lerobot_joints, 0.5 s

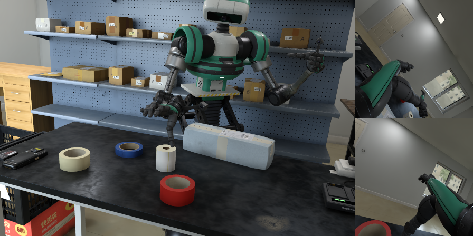R joints 16 23 14 92 -41 -37 69, 599 -555 938, 64 -45 -62, 34 -56 76, 96, tips 15 -36 106, 21 130 107, 4 130 108, -13 131 105, -31 125 83. L joints 27 22 -4 116 89 -49 51, 505 70 1174, -9 -99 13, -99 8 -8, 96, tips 15 12 123, 21 -106 124, 4 -106 125, -13 -107 122, -28 -104 102. Torso joints 250. Camera 1390 -910 1244, -86 43 -28, 44 90 5
{"right_j1.pos": 16.1, "right_j2.pos": 23.0, "right_j3.pos": 13.8, "right_j4.pos": 92.4, "right_j5.pos": -41.2, "right_j6.pos": -36.6, "right_j7.pos": 69.4, "right_grip.pos": 100, "right_thumb_x.pos": 14.7, "right_thumb_y.pos": -36.5, "right_thumb_z.pos": 106.5, "right_index_x.pos": 21.1, "right_index_y.pos": 129.8, "right_index_z.pos": 107.1, "right_middle_x.pos": 3.8, "right_middle_y.pos": 130.0, "right_middle_z.pos": 108.1, "right_ring_x.pos": -12.7, "right_ring_y.pos": 131.0, "right_ring_z.pos": 104.5, "right_little_x.pos": -30.7, "right_little_y.pos": 125.1, "right_little_z.pos": 83.3, "left_j1.pos": 27.2, "left_j2.pos": 22.4, "left_j3.pos": -3.5, "left_j4.pos": 115.9, "left_j5.pos": 89.2, "left_j6.pos": -48.9, "left_j7.pos": 50.9, "left_grip.pos": 100, "left_thumb_x.pos": 15.1, "left_thumb_y.pos": 12.0, "left_thumb_z.pos": 123.1, "left_index_x.pos": 21.1, "left_index_y.pos": -105.6, "left_index_z.pos": 124.2, "left_middle_x.pos": 4.0, "left_middle_y.pos": -106.2, "left_middle_z.pos": 125.3, "left_ring_x.pos": -12.6, "left_ring_y.pos": -106.9, "left_ring_z.pos": 121.5, "left_little_x.pos": -28.1, "left_little_y.pos": -104.4, "left_little_z.pos": 102.2, "t1.pos": 249.6}

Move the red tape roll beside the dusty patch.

{"right_j1.pos": 22.3, "right_j2.pos": 25.9, "right_j3.pos": 2.9, "right_j4.pos": 83.6, "right_j5.pos": -32.5, "right_j6.pos": -51.2, "right_j7.pos": 102.0, "right_grip.pos": 100, "right_thumb_x.pos": 14.2, "right_thumb_y.pos": -36.2, "right_thumb_z.pos": 106.4, "right_index_x.pos": 21.0, "right_index_y.pos": 129.8, "right_index_z.pos": 107.1, "right_middle_x.pos": 3.9, "right_middle_y.pos": 130.0, "right_middle_z.pos": 108.0, "right_ring_x.pos": -12.6, "right_ring_y.pos": 131.1, "right_ring_z.pos": 104.5, "right_little_x.pos": -30.5, "right_little_y.pos": 125.1, "right_little_z.pos": 83.3, "left_j1.pos": 27.0, "left_j2.pos": 22.3, "left_j3.pos": -3.5, "left_j4.pos": 115.9, "left_j5.pos": 89.3, "left_j6.pos": -48.9, "left_j7.pos": 50.7, "left_grip.pos": 100, "left_thumb_x.pos": 15.0, "left_thumb_y.pos": 11.9, "left_thumb_z.pos": 123.1, "left_index_x.pos": 21.1, "left_index_y.pos": -105.6, "left_index_z.pos": 124.2, "left_middle_x.pos": 4.0, "left_middle_y.pos": -106.2, "left_middle_z.pos": 125.3, "left_ring_x.pos": -12.6, "left_ring_y.pos": -106.9, "left_ring_z.pos": 121.5, "left_little_x.pos": -28.1, "left_little_y.pos": -104.4, "left_little_z.pos": 102.2, "t1.pos": 250.6}
